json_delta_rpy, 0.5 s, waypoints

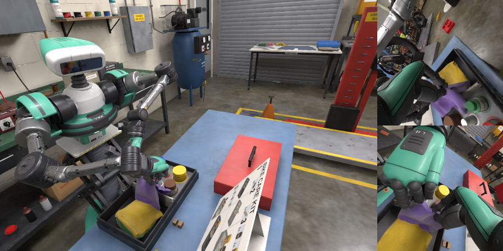R 557 -97 144, -14 2 -99, -11 99 3, 0, tips 16 35 125, 27 48 125, 2 48 124, -10 43 56, -22 42 51. L 481 -107 146, 33 0 -94, -10 100 -3, 0, tips 14 -36 125, 26 -47 125, 7 -51 127, -10 -43 56, -22 -42 51. Base. Camera 983 -445 663, -51 70 -49, 82 56 -5

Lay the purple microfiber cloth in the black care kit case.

{"right": {"position": {"x": 9.1, "y": -77.5, "z": -29.4}, "rotation": {"roll": 0.1, "pitch": 0.0, "yaw": 0.1}, "thumb": {"thumb_x": 2.8, "thumb_y": 29.4, "thumb_z": -12.7}, "index": {"index_x": -7.8, "index_y": -13.6, "index_z": -6.7}, "middle": {"middle_x": 3.0, "middle_y": -8.9, "middle_z": -5.9}, "ring": {"ring_x": -0.1, "ring_y": 0.2, "ring_z": -0.4}, "little": {"little_x": 0.6, "little_y": -0.7, "little_z": 0.3}}, "left": {"position": {"x": 7.7, "y": -79.3, "z": -29.9}, "rotation": {"roll": 0.0, "pitch": -0.1, "yaw": 0.0}, "grip": 0.01, "thumb": {"thumb_x": 4.6, "thumb_y": -31.9, "thumb_z": -14.3}, "index": {"index_x": -6.1, "index_y": 11.8, "index_z": -5.7}, "middle": {"middle_x": -2.9, "middle_y": 16.3, "middle_z": -9.5}, "ring": {"ring_x": -0.1, "ring_y": -0.3, "ring_z": -0.3}, "little": {"little_x": 0.6, "little_y": 0.7, "little_z": 0.3}}}
